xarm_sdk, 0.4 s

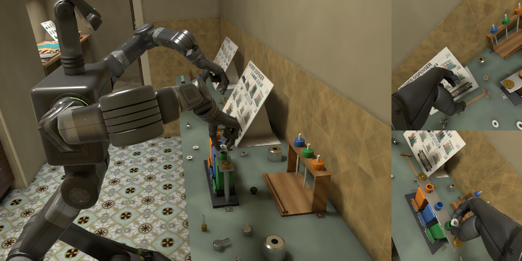R 439 -120 1005, -1 0 -100, 87 50 -1, 16, tips 15 31 124, 24 62 125, 6 62 125, -10 42 56, -22 42 51. L 460 199 1073, 0 0 -100, -100 1 0, 47, tips 15 -16 124, 24 -78 126, 6 -77 126, -10 -40 66, -22 -39 60. Base. Camera 315 -964 1470, 5 90 -43, 99 -8 -7
right.set_servo_cartesian([438.9, -119.5, 1004.6, -179.5, -0.3, 119.9])
right.set_gripper_position(139)
right.move_thumb(14.9, 31.4, 123.8)
right.move_index(23.9, 61.6, 124.9)
right.move_middle(6.2, 62.4, 124.6)
right.move_ring(-9.8, 42.0, 56.1)
right.move_little(-22.0, 41.7, 50.7)
left.set_servo_cartesian([460.1, 198.8, 1073.2, -179.9, 0.1, -90.5])
left.set_gripper_position(414)
left.move_thumb(15.0, -15.9, 124.3)
left.move_index(24.0, -77.9, 125.7)
left.move_middle(5.9, -77.4, 125.6)
left.move_ring(-10.0, -40.5, 66.2)
left.move_little(-21.6, -38.9, 59.5)
base.move(0.0, 0.0, 0.0)

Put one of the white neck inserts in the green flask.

right.set_servo_cartesian([439.2, -119.8, 992.2, -179.6, -0.3, 119.9])
right.set_gripper_position(8)
right.move_thumb(16.0, 43.5, 120.2)
right.move_index(22.7, 55.1, 122.9)
right.move_middle(6.0, 57.1, 122.5)
right.move_ring(-9.9, 42.2, 55.9)
right.move_little(-21.5, 41.3, 51.1)
left.set_servo_cartesian([460.1, 198.8, 1073.3, -179.9, 0.1, -90.5])
left.set_gripper_position(417)
left.move_thumb(15.1, -15.9, 124.3)
left.move_index(23.9, -78.1, 125.8)
left.move_ring(-10.1, -40.5, 65.5)
left.move_little(-21.0, -39.1, 58.9)
